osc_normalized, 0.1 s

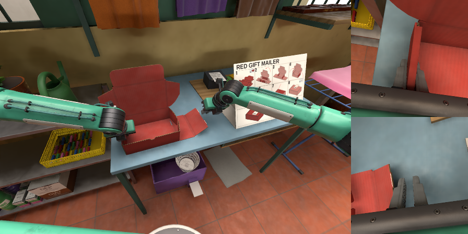R 678 -108 43, 40 32 -86, 35 -92 -17, 13. L 521 267 22, 44 19 -88, 36 -93 -3, 10. Base. Head 4 44. Camera 137 5 521, 71 5 -70, 7 -100 0

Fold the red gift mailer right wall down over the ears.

[0.001, 0.001, -0.003, 0.000, 0.000, 0.000, 0.76, 0.000, 0.000, 0.000, 0.000, 0.000, 0.000, 0.85, 0.000, 0.000, 0.000, 0.000, 0.000]
